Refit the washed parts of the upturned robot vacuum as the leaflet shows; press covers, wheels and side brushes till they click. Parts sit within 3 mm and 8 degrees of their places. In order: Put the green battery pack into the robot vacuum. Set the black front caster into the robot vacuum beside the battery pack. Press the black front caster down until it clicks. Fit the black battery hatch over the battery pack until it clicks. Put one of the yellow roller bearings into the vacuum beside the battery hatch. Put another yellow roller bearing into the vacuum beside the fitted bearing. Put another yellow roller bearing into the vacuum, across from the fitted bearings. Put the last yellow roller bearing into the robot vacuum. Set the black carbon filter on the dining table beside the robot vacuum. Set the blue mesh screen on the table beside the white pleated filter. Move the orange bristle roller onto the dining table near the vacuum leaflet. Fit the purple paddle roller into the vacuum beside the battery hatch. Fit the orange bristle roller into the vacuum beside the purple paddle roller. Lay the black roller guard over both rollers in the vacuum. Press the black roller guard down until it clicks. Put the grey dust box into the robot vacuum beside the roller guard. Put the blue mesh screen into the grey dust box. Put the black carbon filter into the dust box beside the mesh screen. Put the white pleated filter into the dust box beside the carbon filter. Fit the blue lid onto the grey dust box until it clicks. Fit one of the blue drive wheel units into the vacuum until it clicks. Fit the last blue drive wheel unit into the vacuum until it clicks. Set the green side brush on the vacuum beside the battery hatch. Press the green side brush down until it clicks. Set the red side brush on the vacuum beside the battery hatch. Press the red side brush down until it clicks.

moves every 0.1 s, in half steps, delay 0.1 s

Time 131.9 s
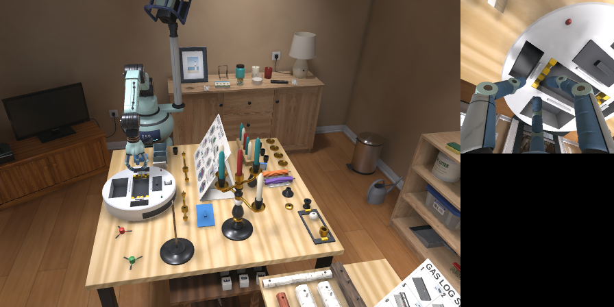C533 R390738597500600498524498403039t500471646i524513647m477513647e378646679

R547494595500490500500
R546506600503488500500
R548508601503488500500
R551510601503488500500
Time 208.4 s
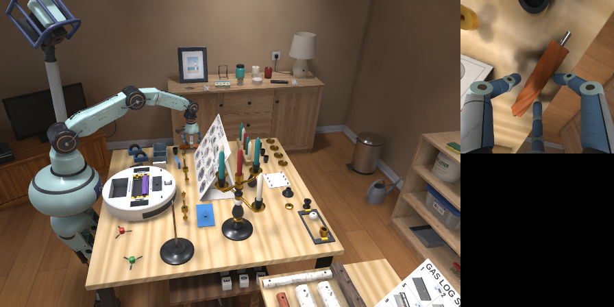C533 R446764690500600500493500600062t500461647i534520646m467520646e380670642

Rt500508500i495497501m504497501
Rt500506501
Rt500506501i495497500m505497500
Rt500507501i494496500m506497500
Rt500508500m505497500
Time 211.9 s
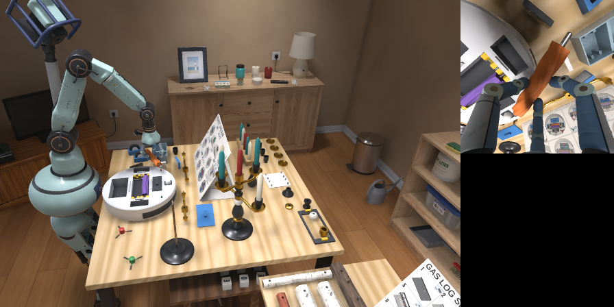C533 R403736607501600501587498549040t500476647i525516647m475516647e341613597

R470504402498554499500
R471506401500546500500
R471508401499528502500
R473512402
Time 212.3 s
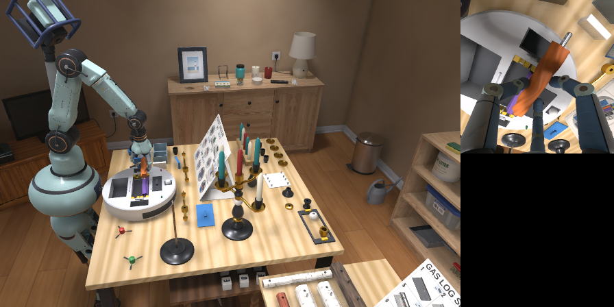C533 R396738586502600501598498518040t500476647i525516647m475516647e337611591

R477514416
R481514434
R489514456
R494512478
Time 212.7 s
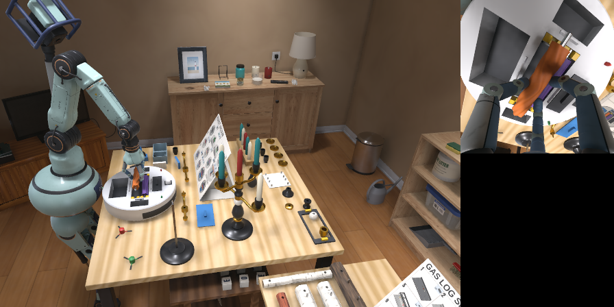C533 R392741571501600501598498518040t500476647i525516647m475516647e338611586

R499508492
R500502497
hold
hold
R500500500
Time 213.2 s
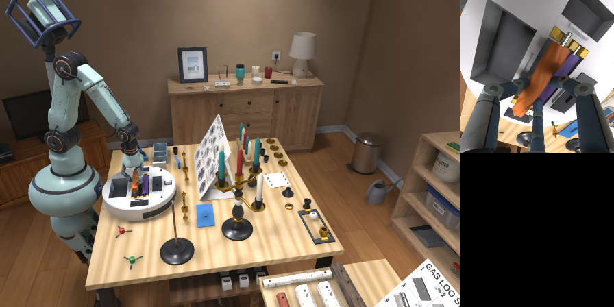C533 R392742570501600500598499518040t500476647i525516647m475516647e339612586

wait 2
R500512500
R499526502501500498500
R499526502
R497520500500500497500
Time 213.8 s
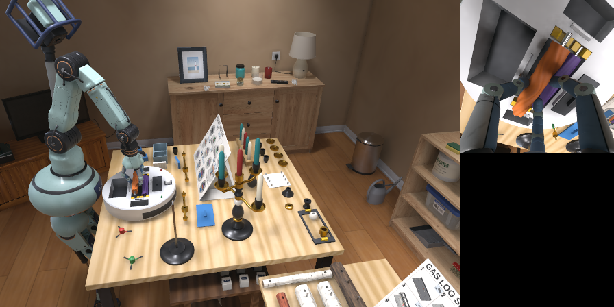C533 R392745570502600501598498518040t500476647i525516647m475516647e342613585

R498516499
R500512500
R500506500
hold
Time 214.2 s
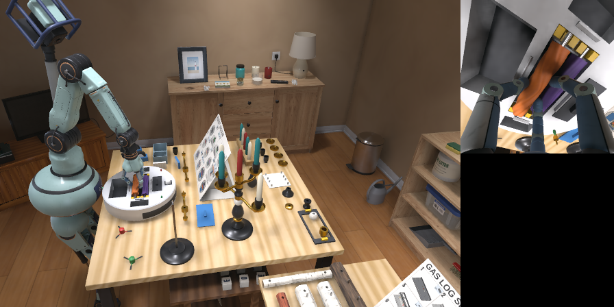C533 R392748570503600500598497518040t500476647i525516647m475516647e344614584

R500500500
hold
Rt500493500i505503500m495503500
Rt500495499
Rt500496498
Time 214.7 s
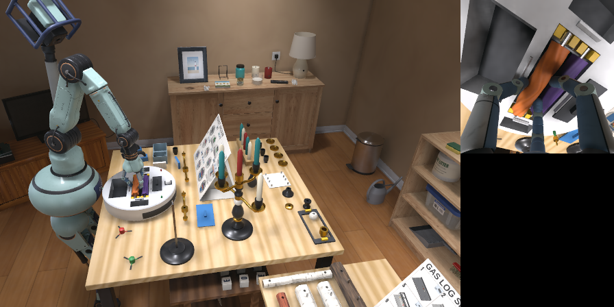C533 R392748570503600500598497518046t500473647i528517647m472518647e344614584

Rt500495499i505503500m495503500
Rt500492500
Rt500490501i502501500m498501500
Rt500490503
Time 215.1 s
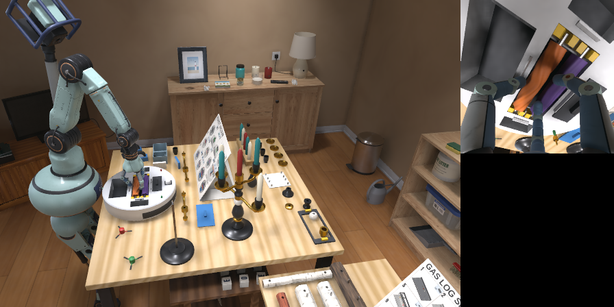C533 R392748570503600500598497518054t500470645i532520647m468520647e344614584

Rt500494503
Rt500499503
Rt500501503
Rt500501502
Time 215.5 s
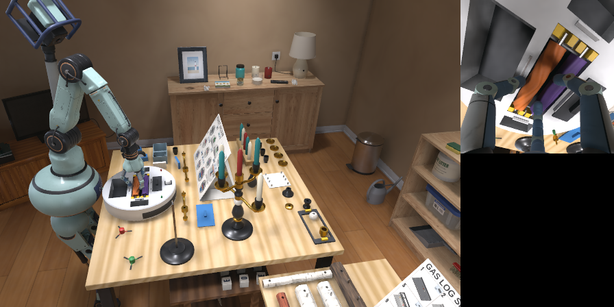C533 R392748570503600500598497518054t500471647i532520647m468520647e344614584

Rt500499502
Rt500495501
R498498503t500492500
R496486512t500494499
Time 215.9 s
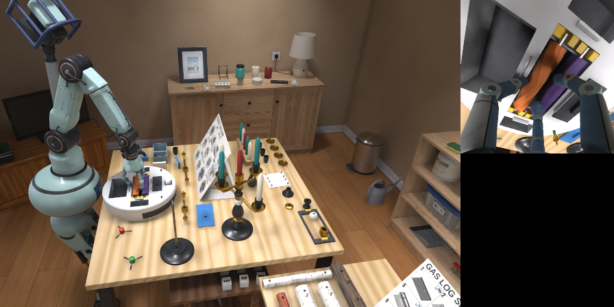C533 R392748570503600500598497518054t500471647i532520647m468520647e344614584

R491472528t500495498
R484466559500488500500t500496499
R479470582500476500500t500501500i500499500m500499500
R477480591500468500500t500503501
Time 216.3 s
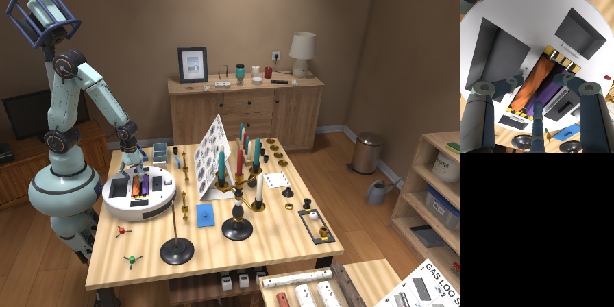C533 R389742581503600500596497527057t500466646i532520647m468520647e335610590

R477486591502464501500
R478490587502462501500m500499500
R480492584503462500500t500501500
R480492581503462500500
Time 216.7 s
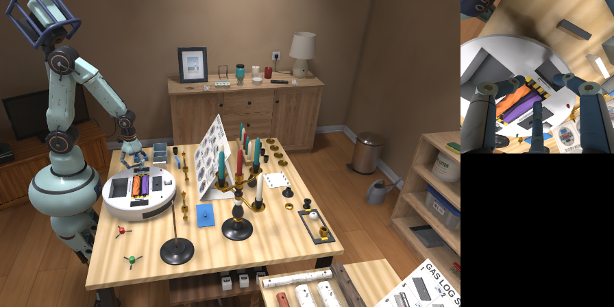C533 R384739601503600501586497552055t500469647i532519647m468519647e329609594

R481492579502462501500
R481494579502462501500
R480494584502462501500
R478492587502464501500
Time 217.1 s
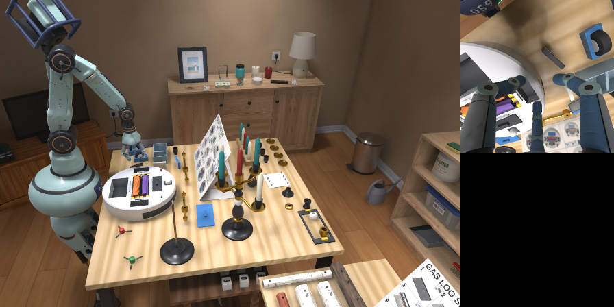C533 R379738618502600501568498574054t500469647i532519647m468519647e326608597

R479492588502464501500
R483494580503470500500
R484494569503476502500
R489496550503484502500
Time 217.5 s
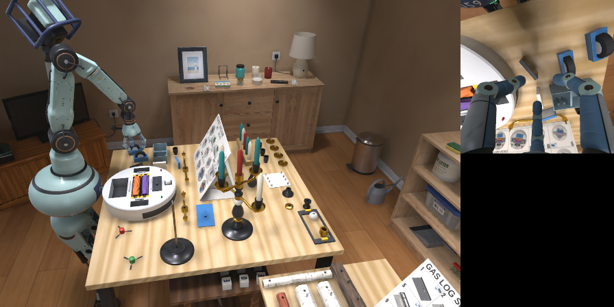C533 R375736635502600501549498587054t500469647i532519647m468519647e327609601

R492498529502492501500
R496498515
hold
hold
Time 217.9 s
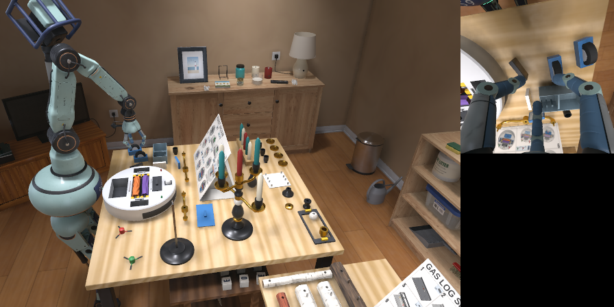C533 R374736639501600502546498589054t500469647i532519647m468519647e327609602

hold
B497500503
B489502514
B479504529
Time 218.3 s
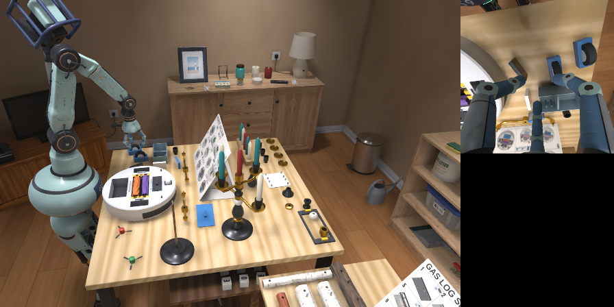C533 R372736640501600502545498589054t500469647i532519647m468519647e325609603

B468505543
B458506554
B451506563
B447506570
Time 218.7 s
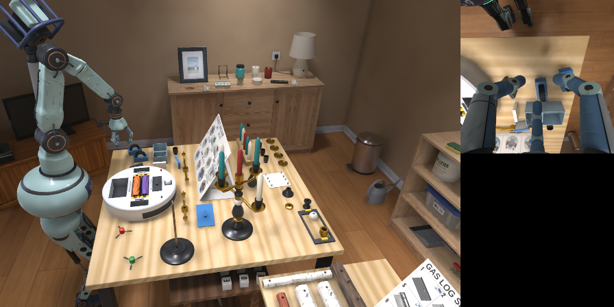C533 R346736648500600502530498595054t500469647i532519647m468519647e306609604

B446506572
R501500498 B446507571
B449506567
B455506560
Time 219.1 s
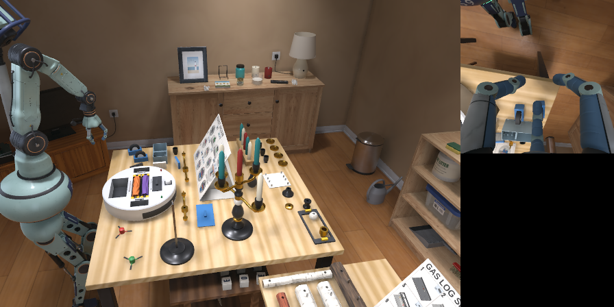C533 R309736652500600502510498600054t500469647i532519647m468519647e280609600

B463505549
B474504535
B485502521
hold
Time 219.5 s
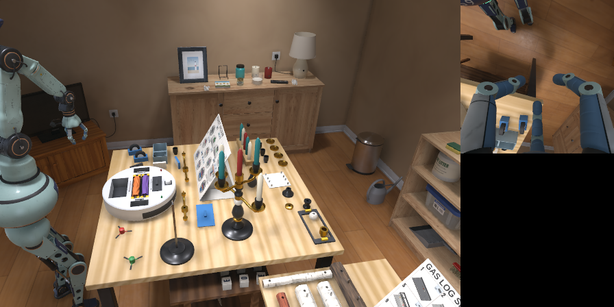C533 R289735650500600503498497600054t500469647i532519647m468519647e267609596

hold
hold
hold
hold
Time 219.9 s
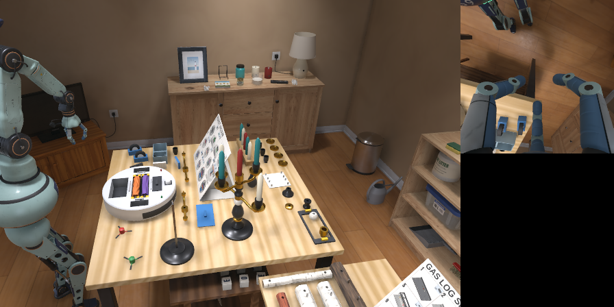C533 R290736651500600502498498600054t500469647i532519647m468519647e267609596

hold
hold
hold
B501501500
B502503499
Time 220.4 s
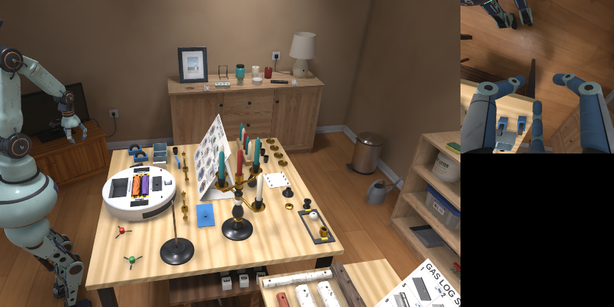C533 R290736651500600503498497600054t500469647i532519647m468519647e267609596

B502505498
B504508498
B505511497
B506513496
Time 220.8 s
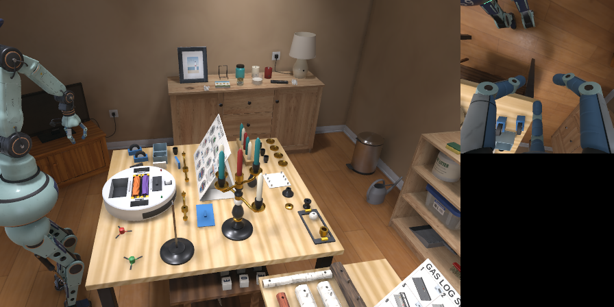C533 R290736654500600503499497600054t500469647i532519647m468519647e266609599

B508516495
B509518495
B510520494
B511522494
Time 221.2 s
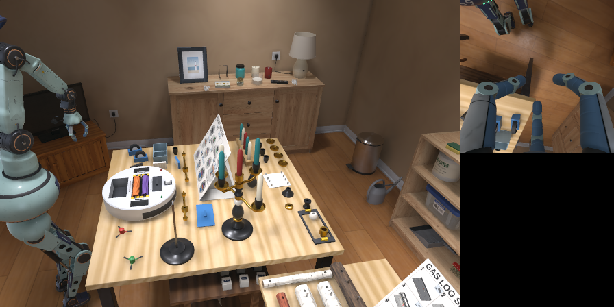C533 R289736662500600503500497600054t500469647i532519647m468519647e264609608

B512525493
B513527492
B514528492
B515530492
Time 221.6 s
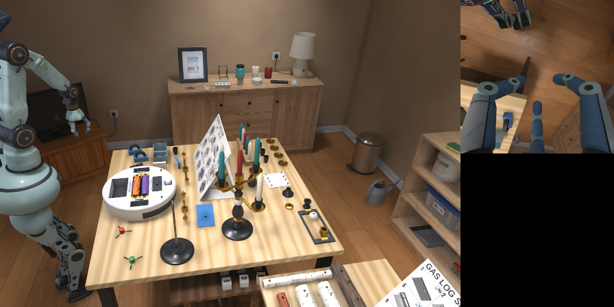C533 R288736674500600502503498600054t500469647i532519647m468519647e262609620

B516532491
B517533490
B517535490
B518536489
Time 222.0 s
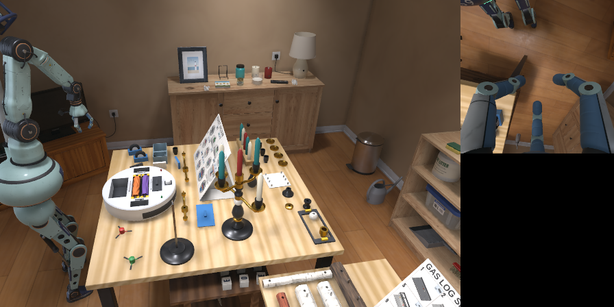C533 R287736689500600503505497600054t500469647i532519647m468519647e260609635

B518537489
B519538489
B519539489
B520539489
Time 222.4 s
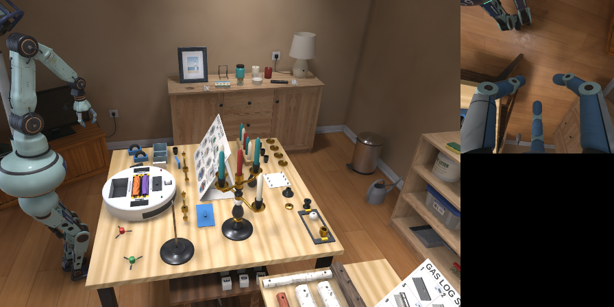C533 R286736705500600503509497600054t500469647i532519647m468519647e257609653

B520539489
B520540488
B519540488
B519539489
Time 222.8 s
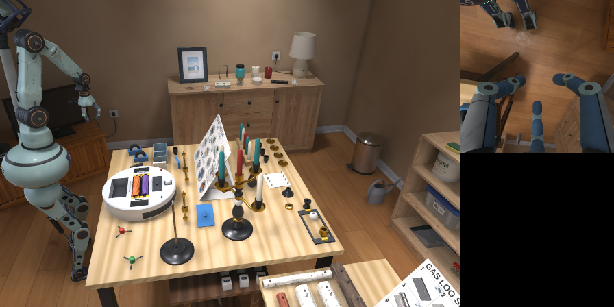C533 R286736723500600502512498599054t500469647i532519647m468519647e256609672

B520539489
B520539489
B519539489
B518538489
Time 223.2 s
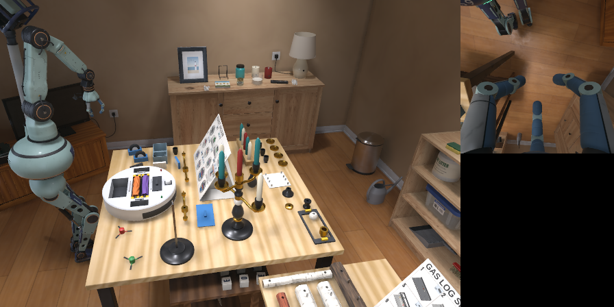C533 R287736741500600502516497599054t500469647i532519647m468519647e255609691

B518536489
B518535490
B517534490
B516533490
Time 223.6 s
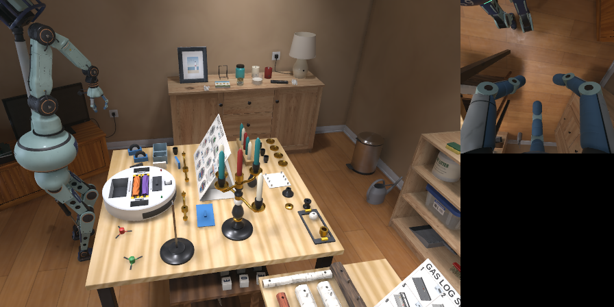C533 R288736757500600502519498598054t500469647i532519647m468519647e254609707

B516531491
B515529492
B513528492
B513526492
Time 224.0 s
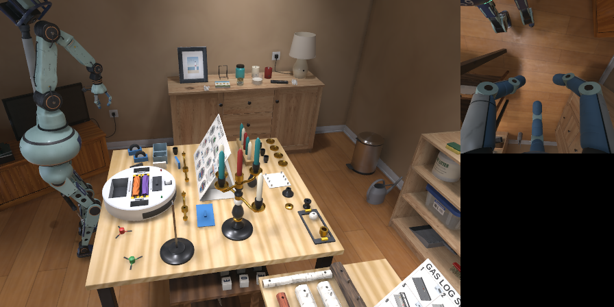C533 R290736770500600502521498598054t500469647i532519647m468519647e254609722

B512524493
B511522494
B509519495
B508517495
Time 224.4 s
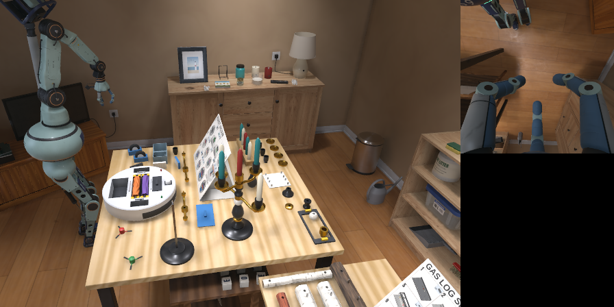C533 R291736780500600502523498597054t500469647i532519647m468519647e255609732

B507514495
B506512496
B505510498
B503507498
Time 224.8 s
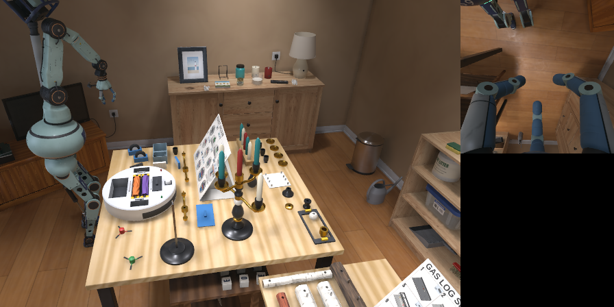C533 R292736785500600502524498597054t500469647i532519647m468519647e255609738

B502504499
hold
hold
hold
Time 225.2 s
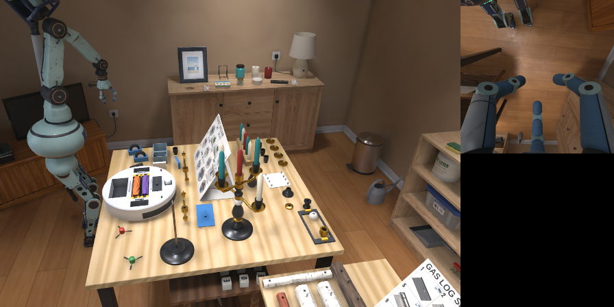C533 R292736786500600502524498597054t500469647i532519647m468519647e255609739

hold
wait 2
B503501499
B507501498
B512502497
